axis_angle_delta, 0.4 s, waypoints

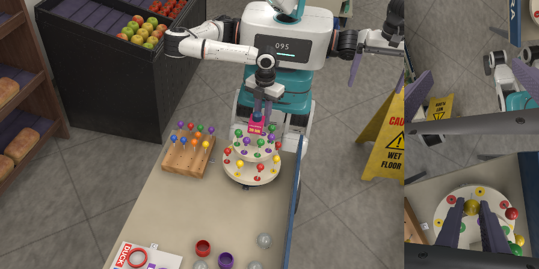R 340 -24 137, 3 6 -100, 43 90 6, 25. L 340 300 353, 0 0 -100, 0 -100 0, 128. Base. Camera 1386 25 1027, -71 -19 -68, -25 97 0

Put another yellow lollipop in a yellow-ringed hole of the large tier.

right position: 1.0 1.9 -0.9; rotation: 0.36 -0.22 0.91 1.6; gripper: 2.1
left position: 0.0 0.0 0.0; rotation: -0.99 -0.11 -0.12 0.1
base: 0.0 0.0 0.0
